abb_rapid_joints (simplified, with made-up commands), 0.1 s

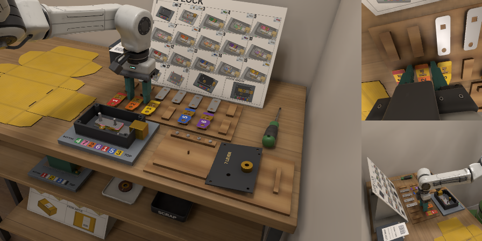R joints -59 52 87 71 -53 -80 -18, 815 119 877, 0 0 -100, 7 -100 0, 42. Torso joints 609. Base. Camera 155 -299 1368, 74 31 -60, 41 -91 4
MoveAbsJ [-59.0,51.6,87.5,70.5,-52.5,-79.8,-18.2], v10, fine, tool0;
g_MoveTo 42.2;
Set_torso [609.1];
Set_base [0.0,0.0,0.0];

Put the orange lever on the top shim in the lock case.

MoveAbsJ [-58.8,51.7,87.4,70.5,-52.6,-79.9,-18.2], v10, fine, tool0;
g_MoveTo 4.7;
